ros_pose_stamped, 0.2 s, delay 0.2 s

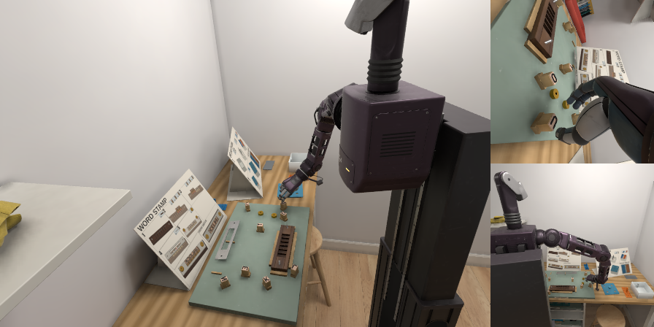R 229 -473 91, 44 -22 -87, 67 72 16, 40, tips 13 13 104, 20 65 105, 5 66 105, -8 34 56, -17 33 50. Base. Camera 324 618 835, 6 -89 -45, -99 -1 -11
pose: {position: {x: 0.2293, y: -0.4727, z: 0.0908}, orientation: {x: 0.373, y: 0.892, z: -0.019, w: 0.256}}
gripper: {position: 0.0397}
thumb: {thumb_x: 0.0127, thumb_y: 0.0132, thumb_z: 0.1042}
index: {index_x: 0.0198, index_y: 0.0655, index_z: 0.1053}
middle: {middle_x: 0.0052, middle_y: 0.0655, middle_z: 0.1050}
ring: {ring_x: -0.0085, ring_y: 0.0338, ring_z: 0.0558}
little: {little_x: -0.0174, little_y: 0.0327, little_z: 0.0499}
base: {forward: 0.0000, left: 0.0000, turn_left: 0.000}

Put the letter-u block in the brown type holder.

pose: {position: {x: 0.2354, y: -0.4800, z: 0.0544}, orientation: {x: 0.374, y: 0.892, z: -0.021, w: 0.255}}
gripper: {position: 0.0400}
thumb: {thumb_x: 0.0128, thumb_y: 0.0130, thumb_z: 0.1042}
index: {index_x: 0.0198, index_y: 0.0659, index_z: 0.1049}
middle: {middle_x: 0.0052, middle_y: 0.0654, middle_z: 0.1054}
ring: {ring_x: -0.0086, ring_y: 0.0336, ring_z: 0.0556}
little: {little_x: -0.0177, little_y: 0.0333, little_z: 0.0504}
base: {forward: -0.0001, left: 0.0000, turn_left: 0.000}
